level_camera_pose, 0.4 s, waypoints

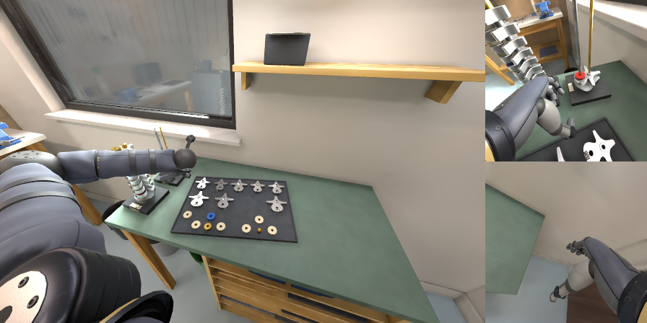R 545 275 132, 0 100 0, 51 0 86, 96, tips 15 -12 123, 21 106 124, 4 106 125, -13 107 122, -28 104 102. L -281 468 531, 3 90 42, 99 3 -13, 37, tips 15 -11 112, 15 -83 114, 6 -44 74, -10 -40 65, -21 -39 59. Base. Head 30 36. Camera 554, 0 59 81, 100 0 0
R636569283500600500551500586096t500500500i500500500m500500500r500500500l500500500 L430617383503590542599503487037t500500500i500500500m500500500r500500500l500500500 B500500500 E500500

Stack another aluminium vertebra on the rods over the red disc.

L452627361504589545600500491038t500501501
